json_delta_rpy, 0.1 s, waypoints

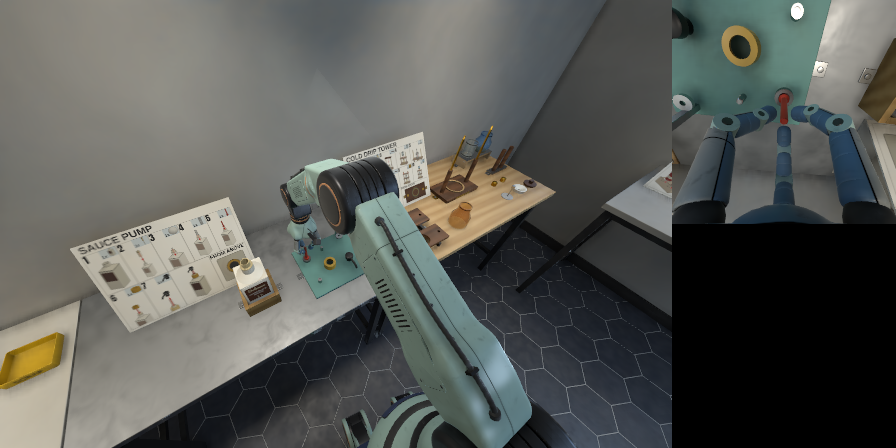R 589 128 89, -1 0 -100, 18 98 0, 20, tips 0 -18 147, 15 9 147, -15 9 147. Base. Camera 47 186 795, 64 -21 -74, -31 -95 0

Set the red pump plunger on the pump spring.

{"arm": {"position": {"x": 0.0, "y": -0.1, "z": -3.7}, "grip": 0.10, "thumb": {"thumb_x": 0.0, "thumb_y": 5.8, "thumb_z": 0.1}, "index": {"index_x": -4.0, "index_y": -2.8, "index_z": 0.1}, "middle": {"middle_x": 3.8, "middle_y": -2.9, "middle_z": 0.1}}, "base": {"forward": 0.3, "left": -0.3, "turn_left": 0.0}}
